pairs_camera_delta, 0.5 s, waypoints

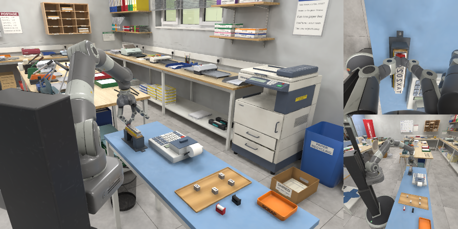R -264 40 1468, 3 92 39, 82 -24 52, 0, tips 0 -11 176, 30 116 165, 0 7 177, -30 116 165. Base. Camera 694, 0 -93 -36

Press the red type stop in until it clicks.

position x=+0 y=+15 z=+5 rotation rx=-0.2 ry=+0.0 rz=+0.0 thumb thumb_x=+0 thumb_y=+24 thumb_z=-12 index index_x=+0 index_y=-6 index_z=+4 middle middle_x=+0 middle_y=-34 middle_z=-21 ring ring_x=+0 ring_y=-6 ring_z=+4 | base forward=+0 left=+0 turn_left=+0.0
